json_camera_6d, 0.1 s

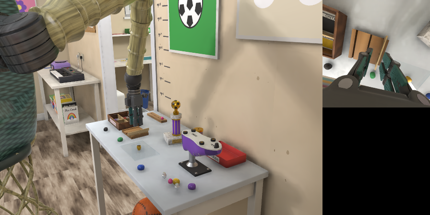R -129 72 1501, 4 96 29, 52 23 -82, 30. Base. Camera 1344, -3 -96 -29
{"arm": {"position": [-0.129, 0.072, 1.501], "rotation": [0.854, -0.184, 0.487, 0.519, 0.227, -0.824], "gripper": 0.030}, "base": [0.000, 0.000, 0.000]}

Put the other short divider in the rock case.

{"arm": {"position": [-0.125, 0.088, 1.499], "rotation": [0.854, -0.183, 0.487, 0.519, 0.227, -0.824], "gripper": 0.030}, "base": [0.000, 0.000, 0.000]}
